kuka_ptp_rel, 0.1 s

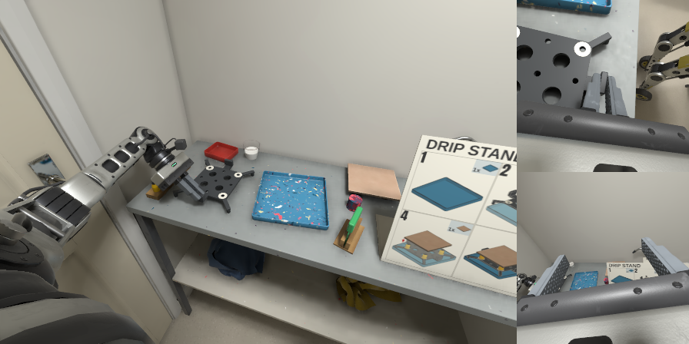R joints 102 61 -37 123 -97 76 39, 397 -178 585, 86 48 -19, 49 -87 0, 110. L joints 21 55 -4 57 -84 98 -100, 415 454 46, 14 -70 -70, -98 -20 1, 9. Torso joints 464. Base. Head 33 38. Camera 113 48 500, 66 43 -61, 55 -84 0

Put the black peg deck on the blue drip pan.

R: PTP_REL {A1 0.11, A2 -0.15, A3 -0.06, A4 -0.14, A5 -0.04, A6 0.09, A7 -0.03}
L: PTP_REL {A1 -0.04, A2 0.07, A3 1.74, A4 1.31, A5 -0.56, A6 1.36, A7 1.48}
L: GRIP(0.2)
